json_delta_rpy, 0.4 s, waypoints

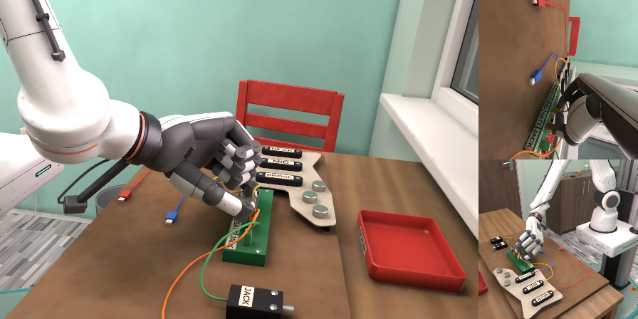R 612 -9 812, 83 -1 -56, 3 100 2, 0, tips 20 53 152, 26 81 157, 9 64 89, -14 61 80, -31 59 72. Base. Camera 645 -515 1106, -12 91 -40, 99 15 6

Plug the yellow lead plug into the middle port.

{"arm": {"position": {"x": -0.4, "y": 0.3, "z": -6.7}, "rotation": {"roll": 0.3, "pitch": 0.4, "yaw": 0.0}, "thumb": {"thumb_x": 8.1, "thumb_y": 24.1, "thumb_z": -12.3}, "index": {"index_x": 5.2, "index_y": -25.9, "index_z": -16.7}, "middle": {"middle_x": 0.0, "middle_y": 0.0, "middle_z": -0.1}, "ring": {"ring_x": -0.2, "ring_y": 0.2, "ring_z": -0.2}, "little": {"little_x": 1.0, "little_y": -0.3, "little_z": 0.5}}}
